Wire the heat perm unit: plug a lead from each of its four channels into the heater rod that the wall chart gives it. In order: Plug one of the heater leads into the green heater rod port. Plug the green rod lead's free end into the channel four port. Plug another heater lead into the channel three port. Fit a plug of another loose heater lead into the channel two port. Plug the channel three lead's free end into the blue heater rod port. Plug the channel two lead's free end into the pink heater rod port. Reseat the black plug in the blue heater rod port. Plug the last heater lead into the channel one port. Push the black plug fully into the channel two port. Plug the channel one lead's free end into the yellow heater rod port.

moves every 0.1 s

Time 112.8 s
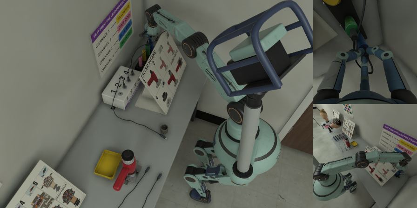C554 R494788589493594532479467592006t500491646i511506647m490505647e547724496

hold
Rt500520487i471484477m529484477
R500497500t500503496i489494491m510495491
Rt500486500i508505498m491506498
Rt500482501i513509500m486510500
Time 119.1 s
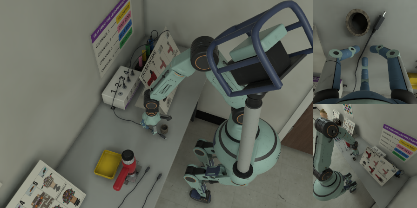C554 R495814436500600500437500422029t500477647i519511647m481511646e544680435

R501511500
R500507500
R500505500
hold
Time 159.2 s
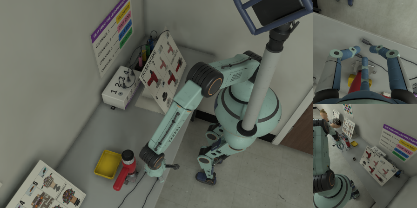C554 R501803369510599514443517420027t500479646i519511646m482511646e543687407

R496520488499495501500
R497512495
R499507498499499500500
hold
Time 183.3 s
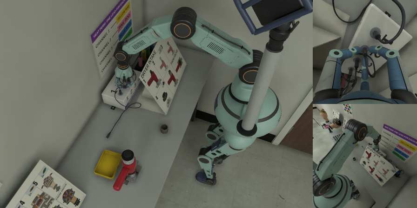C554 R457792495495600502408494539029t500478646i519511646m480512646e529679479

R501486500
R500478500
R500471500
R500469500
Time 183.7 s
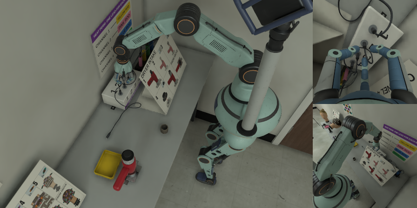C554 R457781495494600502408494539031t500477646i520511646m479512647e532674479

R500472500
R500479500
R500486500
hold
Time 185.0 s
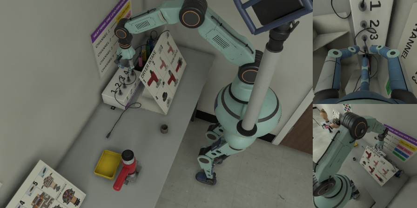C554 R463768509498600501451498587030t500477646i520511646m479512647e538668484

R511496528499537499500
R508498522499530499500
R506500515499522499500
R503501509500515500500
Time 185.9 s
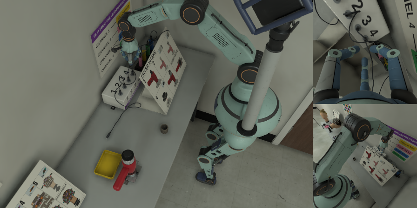C554 R467768518500600500497500600030t500477646i520511646m479512647e539669489

R500504500t500490500i509505500m492505500
R500509500
R500514500
R500517500i503502500
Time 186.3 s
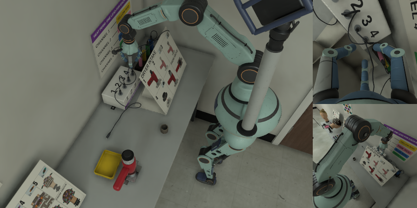C554 R466772518500600500497500600049t500467646i528516646m472516647e538670489

R500521500
R500524500
R500525500
R501524500
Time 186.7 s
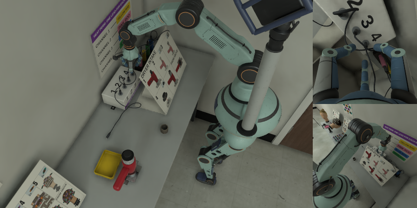C554 R466783518500600500497500600050t500467646i529516646m471516647e535675491

R501523500
R500520501
R501517501
R501512502
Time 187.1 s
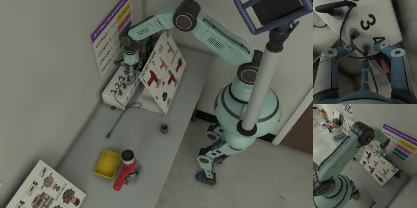C554 R467791519500600500497500600050t500467646i529516646m471516647e533679492

R501508501
R500506501
hold
hold
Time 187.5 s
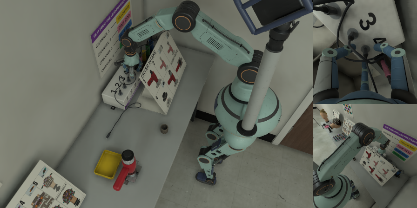C554 R467793519500600500497500600050t500467646i529516646m471516647e532681492

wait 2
R499499500t500505500i496498500m505497500
R499498500
R499498499i496498500m505497500
Rt500505500i496498500m505497500
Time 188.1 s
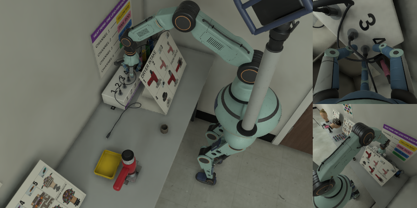C554 R466792519500600500497500600041t500472646i525514646m476514647e532680492

R500500500i496498500m505497500
Rt500505500i496498500m505497500
Rt500505500i496498500m505497500
Ri496498500m505497500
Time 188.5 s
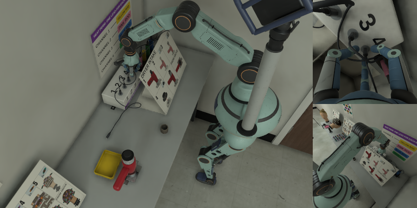C554 R466792519500600500497500600030t500477646i521512646m481511647e532680492

Rt500505500i496498500m505497500
Rt500505500i496498500m505497499
Ri496498500m505497499
Rt500505500i496497500m505497500
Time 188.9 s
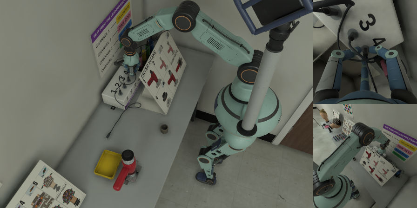C554 R466792519500600500497500600019t500483646i517510647m486508646e532680492

Rt500505500i496497500m504498500
Ri496497500m500501500
Rt500505500i496498500m499501499
Rt500505500i496498500
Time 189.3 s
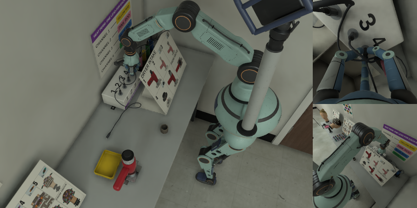C554 R466792519500600500497500600011t500488647i512507647m487507647e532680492

R500499500t500505500i499500500
Rt500506497i491495495m509495496
R500499500t500512492i483489488m518489490
R500498500t500517488i476485482m524486484
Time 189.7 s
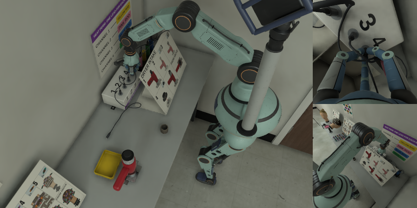C554 R467792519500600500497500600007t500490646i511506646m489506646e532680492

Rt500515490i479487485m520488487
Rt500517489i477487483m522488485
Rt500516490
hold
Rt500512493i482490489m517491490
R500499500t500504498i494496497m506497497
R500500500t500499500i501501500m499500500
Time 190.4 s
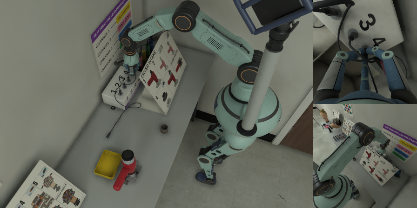C554 R466792519500600500496500600007t500490646i511506646m489506646e532680492

Rt500497500i503502500m497502500
Rt500496500i504503500m496503500
Rt500481500i515509500m485509500
Rt500479500i515509500m483510500
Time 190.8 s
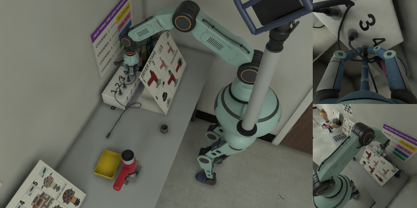C554 R466792519500600500496500600015t500486646i514508646m486508646e532680492

Rm487507500
Rt500493500
hold
hold
R500499500
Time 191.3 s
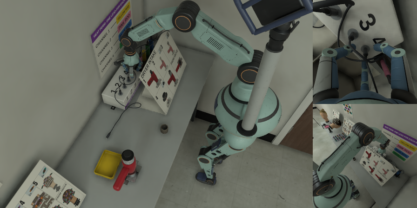C554 R467792519500600500497500600050t500467646i528516646m471516646e532680492

R500496499
R499491498
R499486498
R499480499
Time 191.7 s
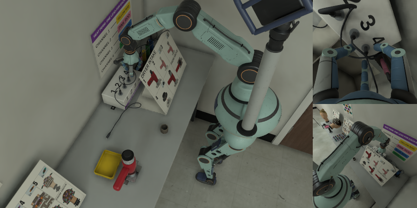C554 R466790518500600500497500600050t500467646i529516646m471516646e533678491

R499475499
R500471499
R500470500
R500471501
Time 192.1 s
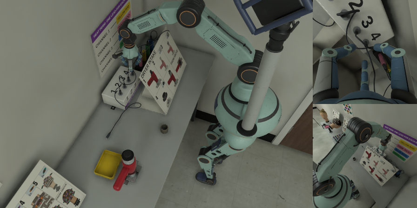C554 R466777518500600500496500600050t500467646i529516646m471516646e537672490

R500475501
R500482500
R499488500
R500495500
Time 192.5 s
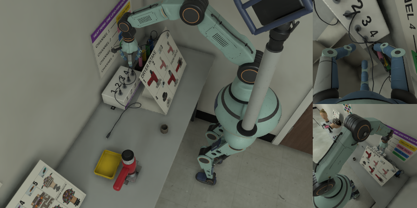C554 R466768518500600500496500600050t500467646i529516646m471516646e539669489

hold
R500500500
hold
R499499499t500505500i495497500m504498500
R497492493499502500500t500511500i490494500m510495500
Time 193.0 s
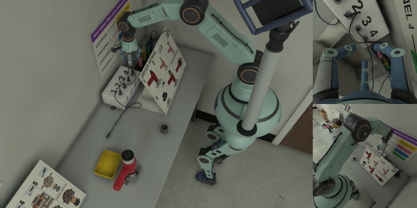C554 R466767518500600500497500600046t500469646i527515646m472515646e539669489

R494485483499504500500t500511500
R488487466498506500500t500503499i495497498m505498499
R482494451497507500500t500515494i481489490m518490491
R480500445496508500500t500504499i494497498m505497498
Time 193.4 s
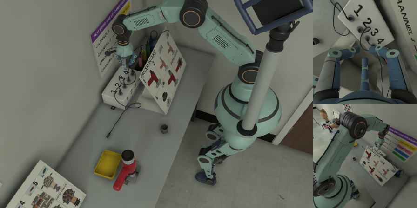C554 R460763501500600497506503600016t500482644i513507642m486508643e538668483

R480502444496508500500t500514494i484491492m516491492
R481505444495508501500t500494503i508505505m493504505
R482509445495507501500t500494503
R484517447495507501500
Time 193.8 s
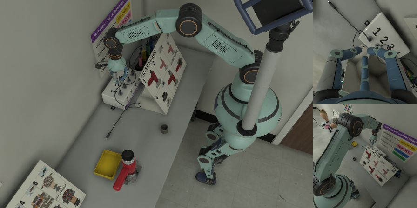C554 R452765480499600491516509598017t500482645i513508644m486508644e533672474

R486526450496507501500
R488533453497506501500i502501501
R489536456497506501500
R491539457498506501500
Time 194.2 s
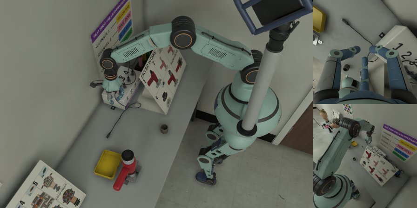C554 R446781457497599486527514595026t500479646i518511646m482511646e527680465

R492540458499506501500
R492540458499506501500
R493539459499506501500
R494535466499506501500
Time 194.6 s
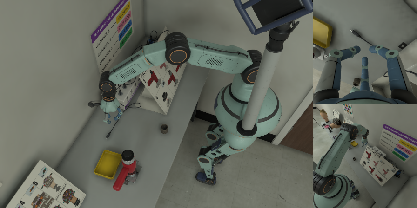C554 R442798439495599486535515592026t500479646i518511646m482511646e521693456

R495531474499505501500
R497525484
R499519493500502500500
R500511497
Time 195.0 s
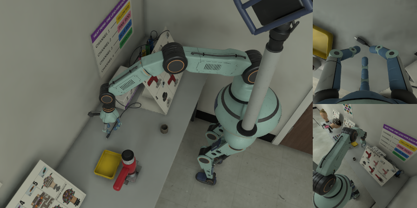C554 R441807433494599486539515591026t500479646i518511646m481511646e518702452

R500506499
R500503500
hold
hold
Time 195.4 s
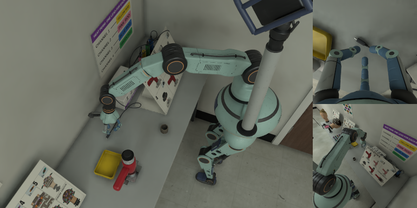C554 R441809433494599486540515591026t500479646i518511646m481511646e518703451

R495507497499501501500
R491515493
R492515494500501500500
R496509497
